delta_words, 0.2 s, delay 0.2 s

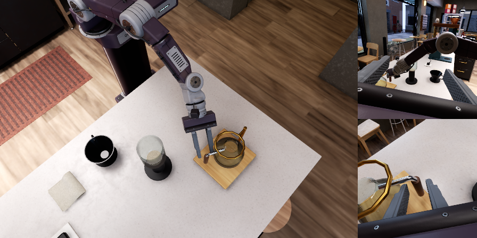R 60 863 289, 18 66 -73, -97 2 -23, 36. L 74 552 796, -40 7 -92, -90 17 40, 110. Camera 1849, -4 90 44, 100 4 0

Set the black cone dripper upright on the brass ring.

R left 59 up 10 away 46 tipaway 1 cw 5 tipleft 5 L away 1 tipaway 0
